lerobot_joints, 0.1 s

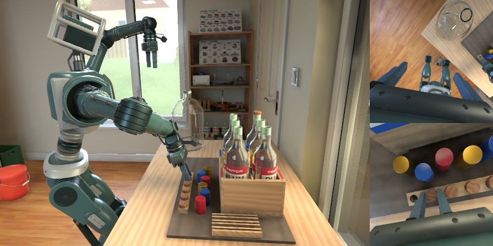R joints 96 75 -123 129 -128 67 94, 375 -335 43, 30 -15 -94, -48 -88 -1, 26. L joints 154 29 -121 88 -38 99 -132, 388 151 460, 0 0 -100, 0 -100 0, 110. Torso joints 383. Base. Camera 30 -1167 509, 36 89 -26, 92 -38 -3
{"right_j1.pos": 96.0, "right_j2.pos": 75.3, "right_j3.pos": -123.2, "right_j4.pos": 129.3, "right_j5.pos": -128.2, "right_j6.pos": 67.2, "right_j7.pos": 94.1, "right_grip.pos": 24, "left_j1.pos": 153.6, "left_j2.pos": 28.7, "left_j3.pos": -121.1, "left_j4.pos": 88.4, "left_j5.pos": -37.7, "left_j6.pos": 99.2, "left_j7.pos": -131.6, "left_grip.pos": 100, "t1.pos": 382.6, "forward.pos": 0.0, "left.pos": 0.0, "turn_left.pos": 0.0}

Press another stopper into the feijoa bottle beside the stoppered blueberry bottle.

{"right_j1.pos": 96.0, "right_j2.pos": 75.3, "right_j3.pos": -123.2, "right_j4.pos": 129.2, "right_j5.pos": -128.1, "right_j6.pos": 67.2, "right_j7.pos": 94.0, "right_grip.pos": 0, "left_j1.pos": 153.6, "left_j2.pos": 28.7, "left_j3.pos": -121.1, "left_j4.pos": 88.4, "left_j5.pos": -37.7, "left_j6.pos": 99.2, "left_j7.pos": -131.6, "left_grip.pos": 100, "t1.pos": 382.6, "forward.pos": 0.1, "left.pos": 0.0, "turn_left.pos": 0.0}
